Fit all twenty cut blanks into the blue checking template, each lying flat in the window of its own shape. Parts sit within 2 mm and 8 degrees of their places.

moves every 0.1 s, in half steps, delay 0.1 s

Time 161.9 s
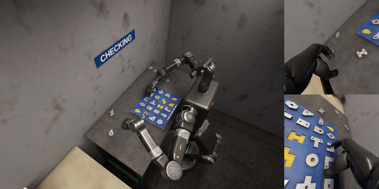C549 R516778502496600497416495446094t515492624i524601626m507601625r490540566l479540559e605717553 L469743380500600500573500432044t515483624i524424625m507424625r490460566l479461559e530718304

R498500635492576503500
R498500635490576501500
R498500635490576501500
R498500637490576501500
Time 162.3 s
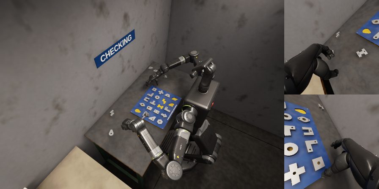C549 R516779528492599493401492494094t515492624i524601626m507601625r490540566l479539560e617717555 L469744380500600500573500432044t515483624i524424625m507424625r490460566l479461559e531718304

R498500637490574501500
R498502637488576498500e514504500
R498506635486576498500
R496506635486576498500
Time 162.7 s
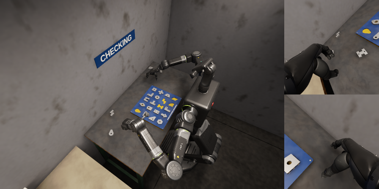C549 R516779551489599490407493537094t515492624i524601626m507601625r490540566l479539560e621718555 L469743380500600500573500432044t515483624i524424625m507424625r490460566l479461559e531718304

R496510635486574496500e476502499
R496512635486576496500e464504497
R496510635486576496500e452502496
R496512633484574496500e434506493
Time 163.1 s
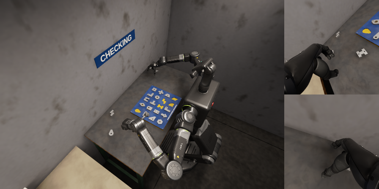C549 R516781579484598487441501581094t515492624i524601626m507601625r490540566l479539560e615719555 L469743380500600500573500432044t515483624i524424625m507424625r490460566l479461559e531718304

R497514629485572494500
R496516617485566494500
R496520590489552494500
R498526562492536497500
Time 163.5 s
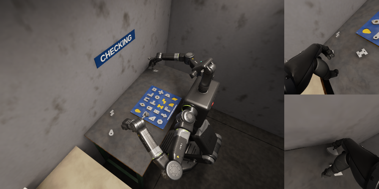C549 R515784602481597484481512597094t515492624i524601626m507601625r490540566l479539560e600721552 L469744380500600500573500432044t515483624i524424625m507424625r490460566l479461559e531718304

R500526532496520497500
R498514514
hold
hold
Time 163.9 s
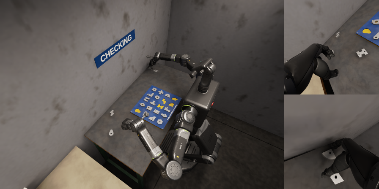C549 R515788606481597484489514598094t515492624i524601626m507601625r490540566l479539560e595723550 L469744380500600500573500432044t515483624i524424625m507424625r490460566l479461559e530718304

hold
hold
R502500500
R502506500
R502518498
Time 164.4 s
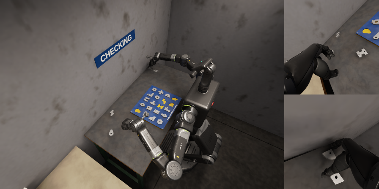C549 R515788606481597484489514598094t515492624i524601626m507601625r490540566l479539560e595723550 L469744380500600500573500432044t515483624i524424625m507424625r490460566l479461559e531718304

R503522494
R504516488
R503506480
R505500466
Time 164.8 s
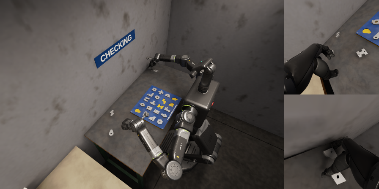C549 R516791605481597484489514598094t515492624i524601626m507601625r490540566l479539560e596725550 L469744380500600500573500432044t515483624i524424625m507424625r490460566l479461559e531718304

R505498460
R507498463i499500500
R503490474
R503472492e509482505
